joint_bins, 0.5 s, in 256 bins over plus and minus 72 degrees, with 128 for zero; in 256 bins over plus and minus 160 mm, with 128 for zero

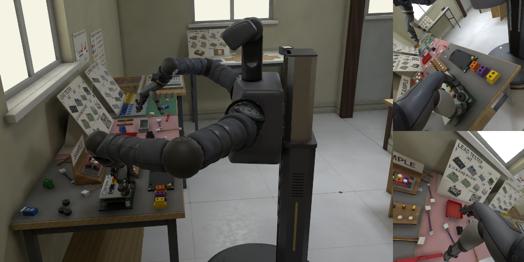R joints 100 57 -82 125 -112 95 -100, 489 -226 173, 0 0 -100, 97 -26 0, 96, tips 15 -12 123, 21 106 124, 4 106 125, -13 107 122, -28 104 102. L joints 108 70 -113 105 -51 68 109, 441 273 72, 0 1 -100, 9 100 1, 29, tips 14 -25 124, 24 -69 126, 7 -69 125, -10 -41 60, -22 -40 54. Torso joints 531. Base. Camera 35 1300 659, 15 -92 -35, -99 -15 -4

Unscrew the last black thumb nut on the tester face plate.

128 128 128 128 128 128 128 255 128 128 128 128 128 128 128 128 128 128 128 128 128 128 128 120 96 133 105 128 182 46 75 128 128 128 127 129 128 128 128 128 129 130 131 128 129 131 129 128 128 128
